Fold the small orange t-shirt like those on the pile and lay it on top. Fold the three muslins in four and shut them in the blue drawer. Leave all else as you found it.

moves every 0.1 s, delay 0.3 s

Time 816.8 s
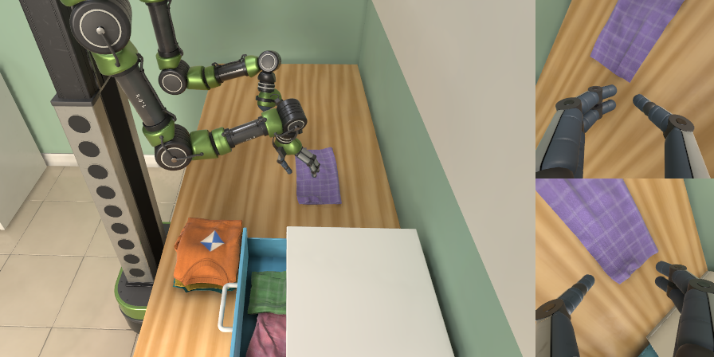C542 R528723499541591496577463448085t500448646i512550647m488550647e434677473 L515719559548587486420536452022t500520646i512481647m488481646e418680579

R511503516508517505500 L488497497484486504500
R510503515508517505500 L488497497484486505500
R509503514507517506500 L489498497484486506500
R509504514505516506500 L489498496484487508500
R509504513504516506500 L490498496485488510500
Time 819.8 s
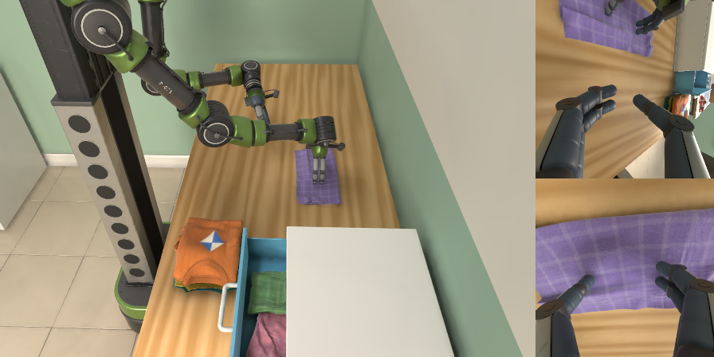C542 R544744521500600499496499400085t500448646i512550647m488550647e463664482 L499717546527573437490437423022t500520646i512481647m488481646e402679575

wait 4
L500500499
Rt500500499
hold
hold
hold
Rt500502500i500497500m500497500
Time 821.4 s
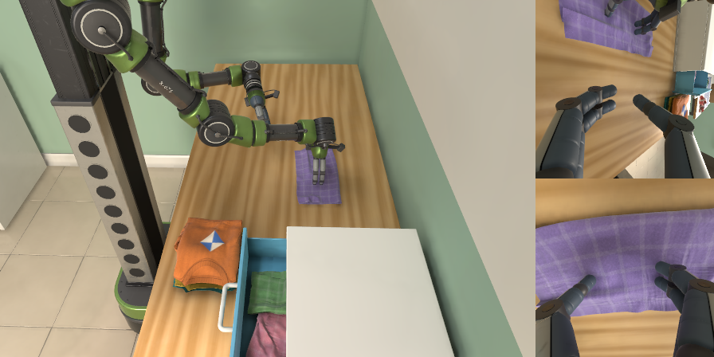C542 R544744521500600499496499400079t500452645i512549646m488549646e464664482 L499717546527573437490437423022t500520646i512481647m488481646e402679575

Rt500497500i500500501m500500501
Rt500495500i500502500m500502500
Rt500494500
Ri500502500m500502500
hold
Rt500498501
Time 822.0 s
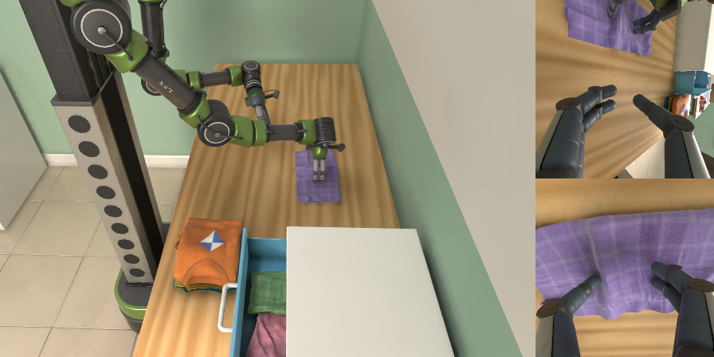C542 R544744521500600499496499400070t500457645i512544647m488544647e464664482 L499717546527573437490437423022t500520646i512481647m488481646e402679575

Rt500501500i500499500m500499500
Rt500506500i500496500m500496500
Rt500510500i500493500m500493500
Rt500512499i500491500m500491500
Rt500512499i500490500m500490500
Rm500492500
Ri500494500m500494500
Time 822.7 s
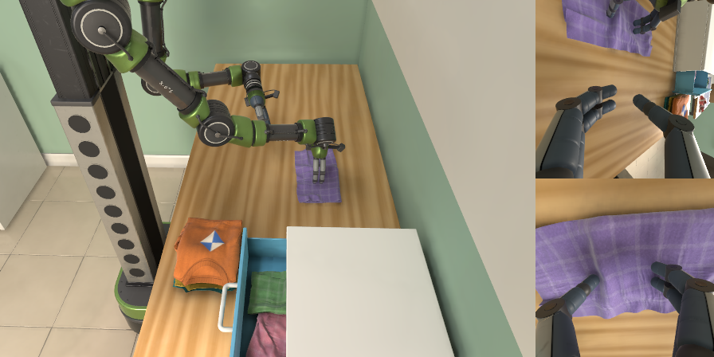C542 R544744521500600499496499400068t500457645i512543646m488543646e464664482 L499717546527573437490437423022t500520646i512481647m488481646e402679575

Rt500502500i500495500m500495500
R499501500500500500500t500499501i500498500m500498500
Rt500495501i500502500m500502500
Rt500492501i500505500m500505500
Rt500492501
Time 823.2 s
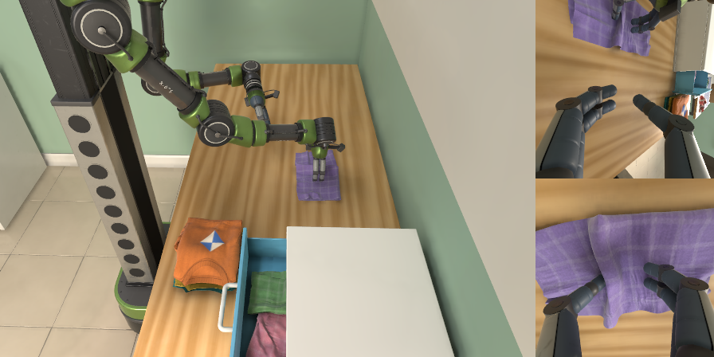C542 R544744521500600498496498400047t500469644i512533646m488533646e464664482 L499717546527573437490437423022t500520646i512481647m488481646e402679575

Rt500492501i500505501m500505501
Ri500502501m500502501
Rt500494500
Rt500499500
Rt500506500i500496500m500496500
Rt500514498i500491499m500491499
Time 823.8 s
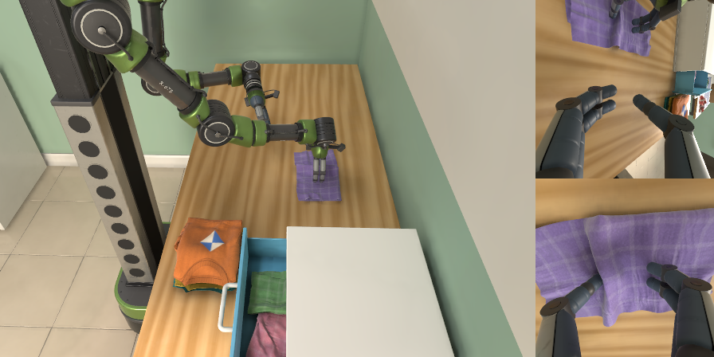C542 R545744521500600499496499400060t500461645i512538647m488538647e464664482 L499717546527573437490437423022t500520646i512481647m488481646e402679575

Rt500522495i500485497m500485497
Rt500525493i500481496m500481496
R498501500t500519495i500483497m500483497
Rt500508499i500490499m500490499
Rt500500503i500496501m500496501
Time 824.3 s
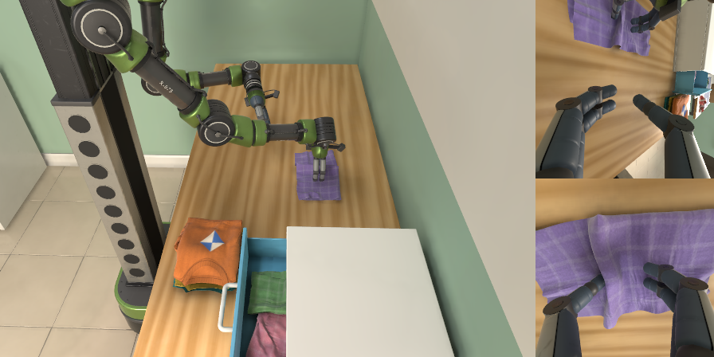C542 R544745521500600498496498400042t500471644i512531646m488531646e464664482 L499717546527573437490437423022t500520646i512481647m488481646e402679575

hold
Rt500495503i500502502m500503502
R499500499499500500500t500493503i500505502m500505502
Rt500491503i500507502m500507502
Rt500495502i500504502m500504502
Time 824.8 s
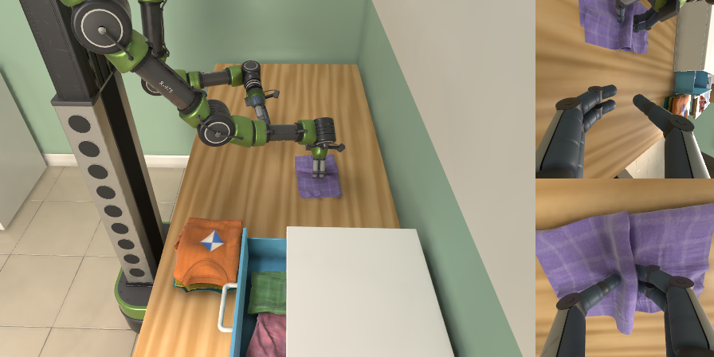C542 R544745521500600498496498400013t500486642i512516644m488516644e464664482 L499717546527573437490437423022t500520646i512481647m488481646e402679575

Rt500496502m500503502
Rt500500501i500498501m500499501
Rt500504499i500497499m500497499
R498502500499500500500t500512496i500491497m500491497
Rt500519492i500485495m500485495
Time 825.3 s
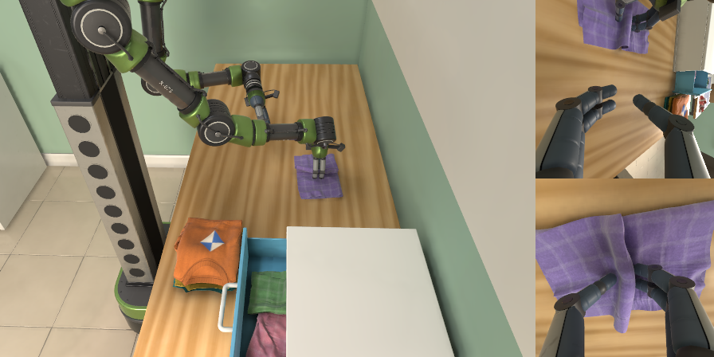C542 R544744521500600498496498400022t500480645i512520646m488520646e464664483 L499717546527573437490437423022t500520646i512481647m488481646e402679575

Rt500518492i500485495m500485495
R499499500499500500500t500513494i500488496m500488496
Rt500510496i500489496m500489496
R499499500498500500500t500510496
hold
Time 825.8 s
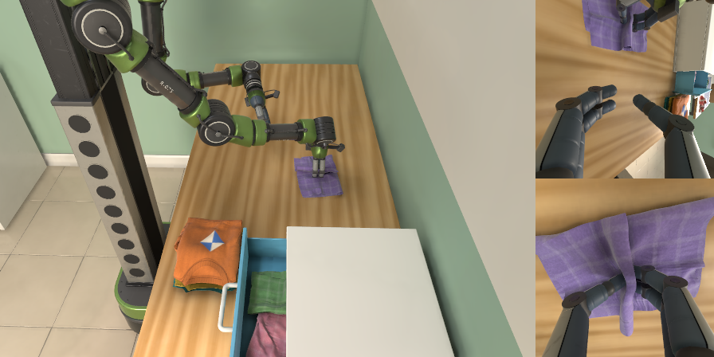C542 R544745521500600497496497400000t500494640i512509643m488510643e464664483 L499717546527573437490437423022t500520646i512481647m488481646e402679575

Rt500511495i500489496m500488496
hold
Rt500512495m500488495
Ri500488495m500487494
Rt500513494
hold
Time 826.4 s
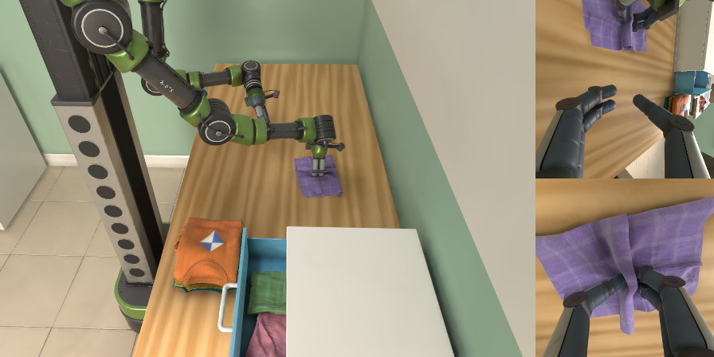C542 R544745521500600495496495400000t500495641i512509644m488509645e464663483 L499717546527573437490437423022t500520646i512481647m488481646e402679575

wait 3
R499498499
R499494499
R499488499
R500482500
R500476500
R499472500i500488495
R498469500
R497469500
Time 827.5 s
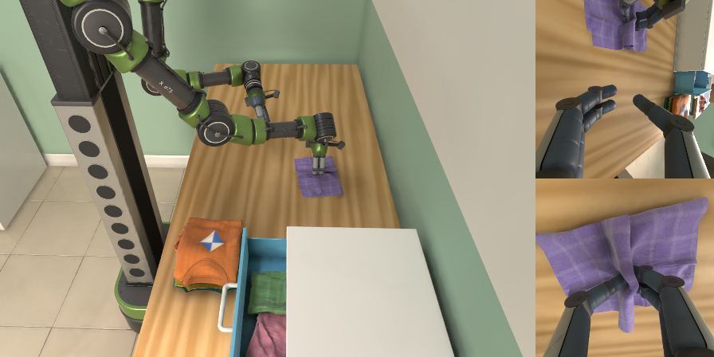C542 R544743521500600495496495400000t500495641i512508644m488509645e463664483 L499717546527573437490437423022t500520646i512481647m488481646e402679575

R497469500m500486494
R496469500
R495469500i500488494
R493470499t500513493
R492470499
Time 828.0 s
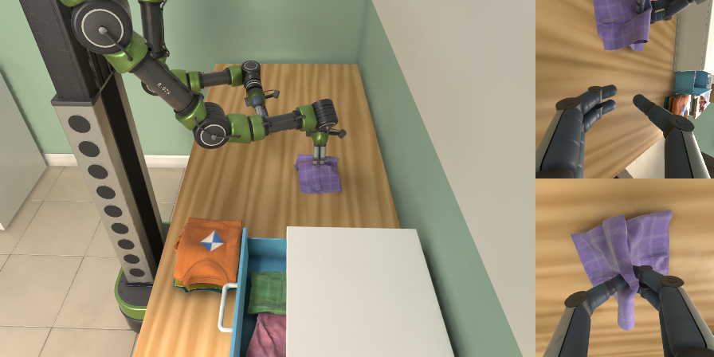C542 R544730521500600495496495400000t500495641i512508645m488509645e460666482 L499717546527573437490437423022t500520646i512481647m488481646e402679575

R491471500
R491472500
R492476500
R494481500
R495487500
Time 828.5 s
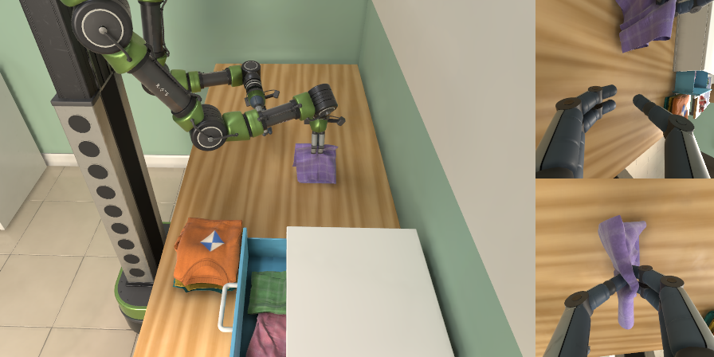C542 R541717521500600495496495400000t500495641i512508645m488509645e458667482 L499717546527573437490437423022t500520646i512481647m488481646e402679575

hold
hold
hold
hold
hold
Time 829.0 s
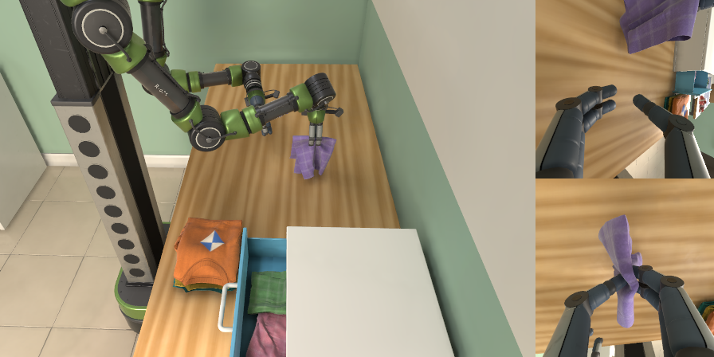C542 R539710521500600495496495400000t500495641i512508645m488509645e457668482 L499717546527573437490437423022t500520646i512481647m488481646e402679575

R499496499 L499497499
R499491499e501491500 L499491499e500492500
R499482499e501482500 L499482500e500483500
R499474500e501475501 L499474500e500475500
R499467500e502472501 L499467500e500473500
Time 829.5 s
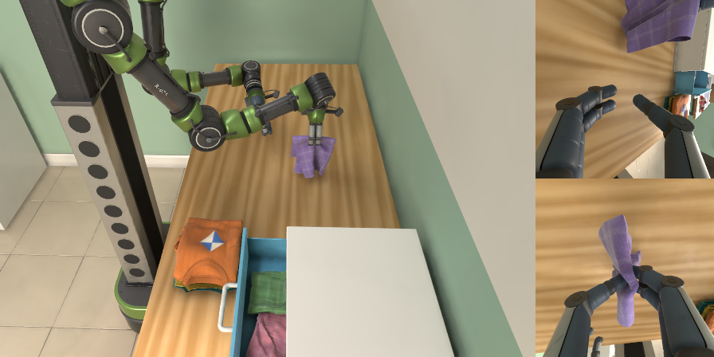C542 R539710521500600495496495400000t500495641i512508645m488509645e457668482 L499717546527573437490437423022t500520646i512481647m488481646e402679575

R499468500e502472501 L499468499e500473500
R499469500e502472501 L499469499e500473500
R499472499e501472501 L499472499e500473500
R499472499e501472500 L499472500e501473500
R499472499e501472500 L499473500e501473500
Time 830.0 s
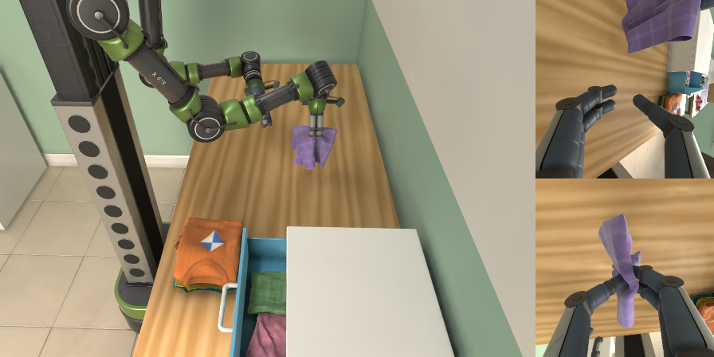C542 R539700521500600495496495400000t500495641i512508645m488509645e457659482 L499706546527573437490437423022t500520646i512481647m488481646e402670575

R499472500e501472501 L499473500e501473500
R498473500e501472501 L499473500e501473500
R498476500e500473500 L499476500e501473500
R499482499e500475500 L499481500e501475500
R499489499
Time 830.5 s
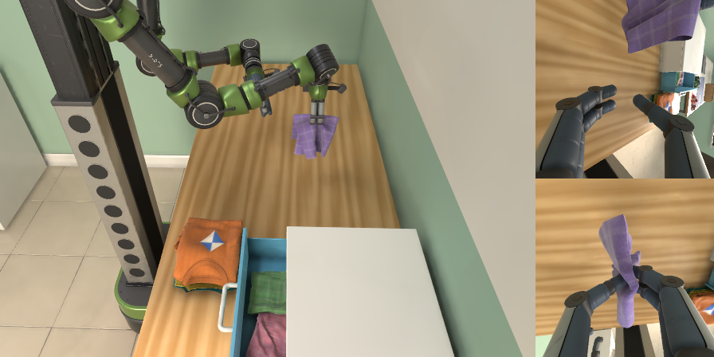C542 R539689521500600495496495400000t500495641i512508645m488509645e457647482 L499696546527573437490437423022t500520646i512481647m488481646e402658575

hold
hold
hold
hold
hold
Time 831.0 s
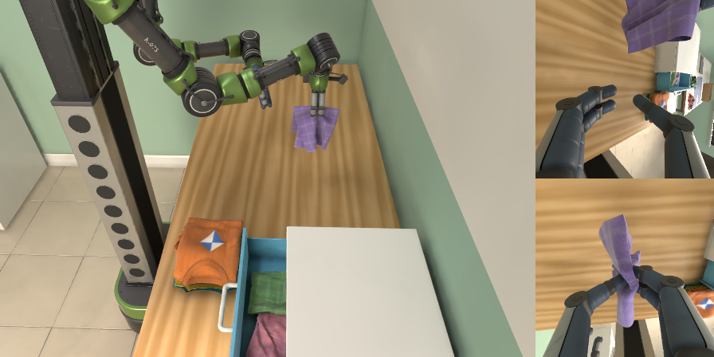C542 R539681521500600495496495400000t500495641i512508645m488509645e457639482 L499688546527573437490437423022t500520646i512481647m488481646e402650575

hold
R500501500500501500500
R501503501501504499500
R503507503502508499500
R505512504503512499500
R506517504505516498500
R506521503506519498500
R505524502506521498500
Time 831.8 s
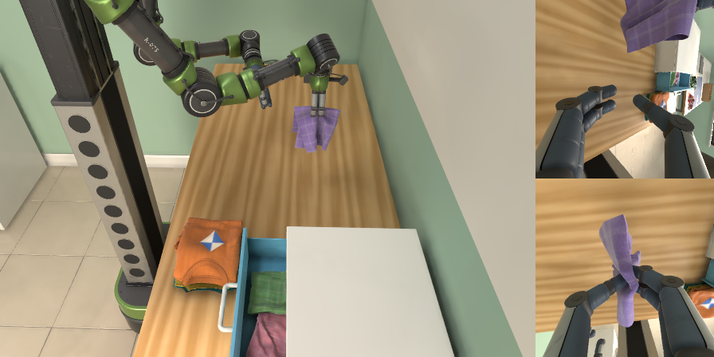C542 R540682522500600495492495400000t500495641i512508645m488509645e457639482 L499688546527573437490437423022t500520646i512481647m488481646e402650575

R504526502506522498500
R503529501506522497500
R502530500507521497500
R499533498508519496500
R497536497509518494500
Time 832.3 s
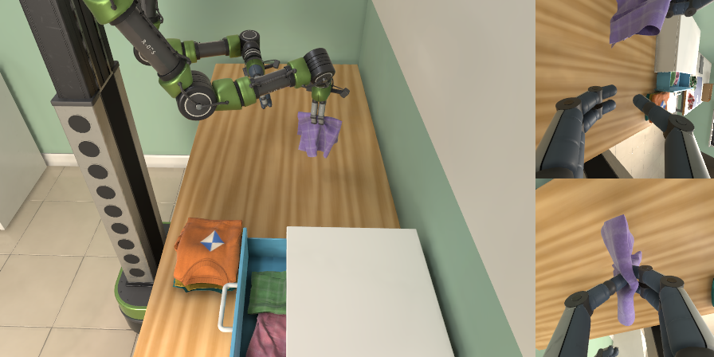C542 R543691523501600503466503406000t500495641i512508644m488509645e453641481 L499688546527573437490437423022t500520646i512481647m488481646e402650575

R495538495509516493500
R493538493509514492500
R490537490511511491500
R487535486512507490500
R483532481513504489500
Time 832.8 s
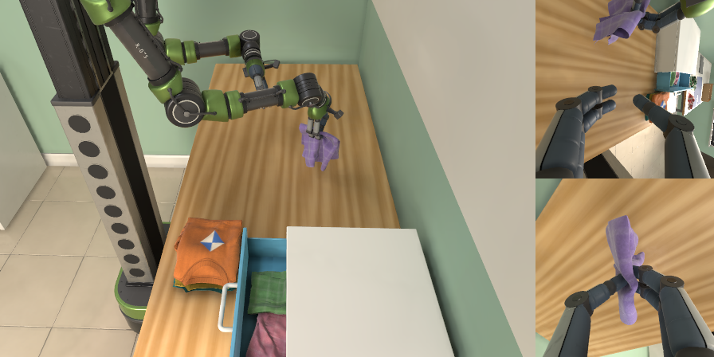C542 R543706523509599512442515420000t500496641i512508644m488509645e445645478 L499688546527573437490437423022t500520646i512481647m488481646e402650575

R480529477512502489500
R478527475511501490500
R477525475508501492500
R477523475506500494500
R477522475504500496500t500513494
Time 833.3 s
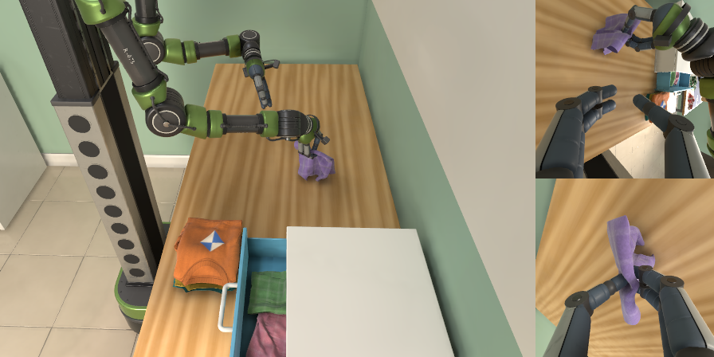C542 R538720518524593527438536430000t500496641i512508644m488508645e433649473 L499688546527573437490437423022t500520646i512481647m488481646e402650575

R477522475
R477522475
R477521474i500487494m500486494
R476520474t500513493
R475518473
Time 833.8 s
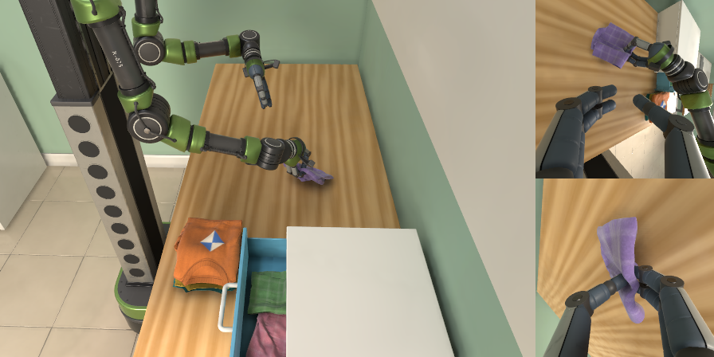C542 R529730507532588535441547434000t500496641i512508645m488509645e424650469 L499688546527573437490437423022t500520646i512481647m488481646e402650575

R475514473
R476510474
R478507476
R483503481
R487502487
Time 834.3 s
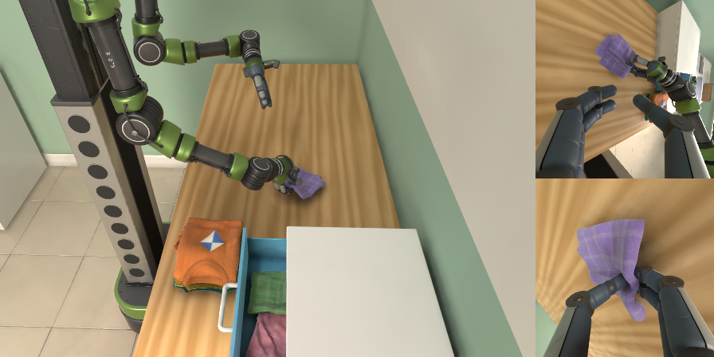C542 R520738498532588535441548435000t500496641i512508645m488509645e418651468 L499688546527573437490437423022t500520646i512481647m488481646e402650575

R493500493
hold
hold
hold
R500496501
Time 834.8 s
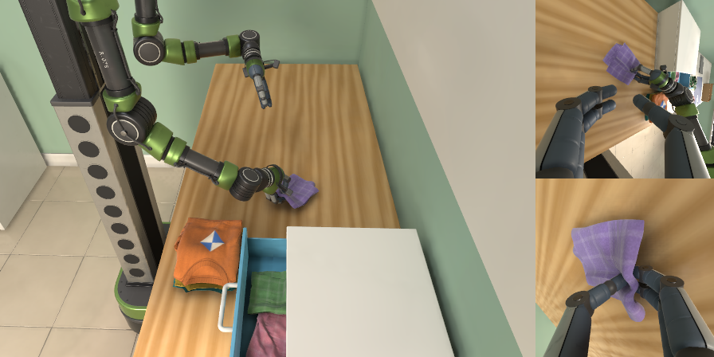C542 R512740489532588535441548435000t500496641i512508645m488509645e414651468 L499688546527573437490437423022t500520646i512481647m488481646e402650575

R502492503499500501500
R506485506497500502500
R509477509495500504500
R512470512493500506500
R514464514492500507500
R516462514491499507500
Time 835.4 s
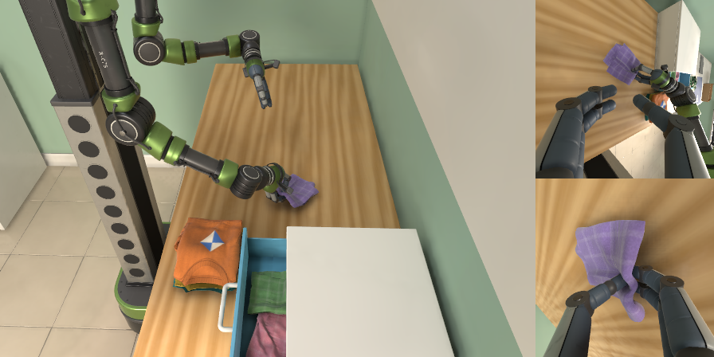C542 R513738490531589534441546434000t500496641i512508645m488509645e413651468 L499688546527573437490437423022t500520646i512481647m488481646e402650575

R516461514490497506500
R515463512489492504500
R512466510489487502500
R511468509489483501500
R509470508489481500500
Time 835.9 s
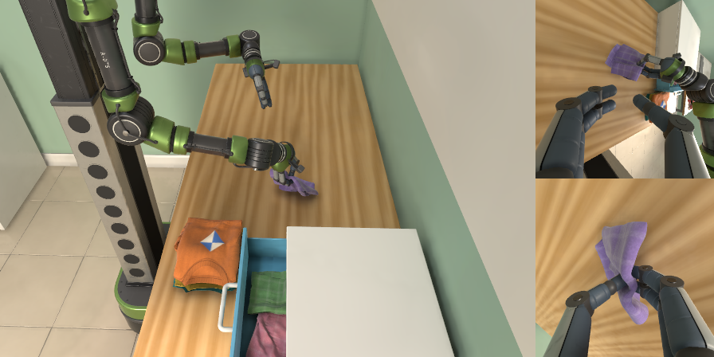C542 R519725495522595524438532428000t500496641i512508645m488509645e414651468 L499688546527573437490437423022t500520646i512481647m488481646e402650575

R509471507488480500500
R508473506488480500500
R509476506488480500500
R508480506489481500500
R508485505490481499500
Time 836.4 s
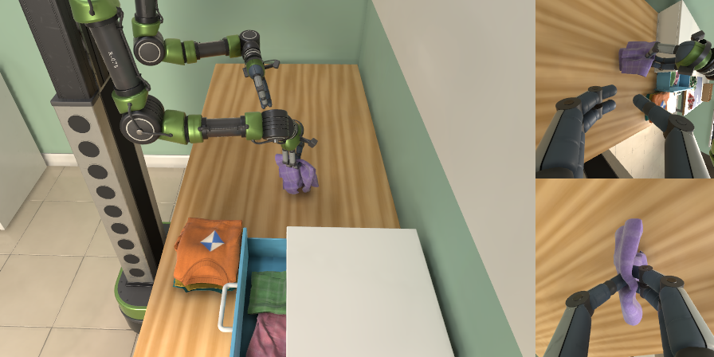C542 R524712498516598512456518412000t500496641i512508645m488509645e421651469 L499688546527573437490437423022t500520646i512481647m488481646e402650575

R507489504491480498500
R506493503492479498500
R506494502493479497500
R505496502494479496500
R505496501494479496500
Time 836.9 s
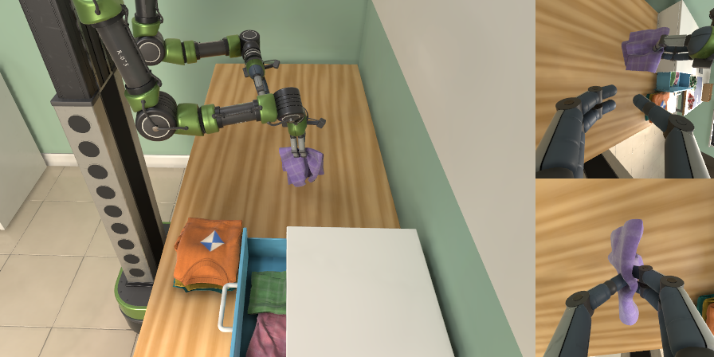C542 R528704500516599501483503402000t500496641i512508645m488509645e430650471 L499688546527573437490437423022t500520646i512481647m488481646e402650575

R505497500494479496500
R505497500494479496500
R505497500495478496500
R505497499495478496500
R505497499494478496500
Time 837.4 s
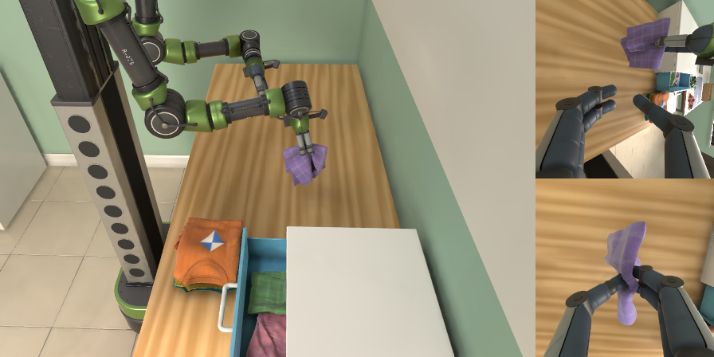C542 R530702501522598497513494401000t500496641i512508645m488509645e435648472 L499688546527573437490437423022t500520646i512481647m488481646e402650575

R505498498494479496500
R504498499494479496500
R504499499494479496500
R504498499494479496500
R504499499494479496500
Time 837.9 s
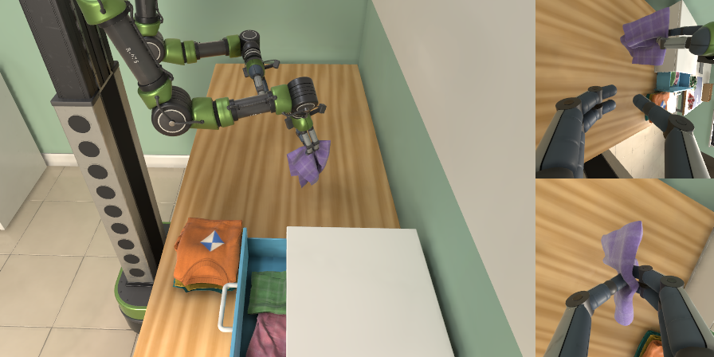C542 R533702500528596497543484411000t500496641i512508645m488509645e439647473 L499688546527573437490437423022t500520646i512481647m488481646e402650575

R503500500493479496500
R503500500492479496500
R503500500491480497500
R503501500491480497500
R503502500491480497500
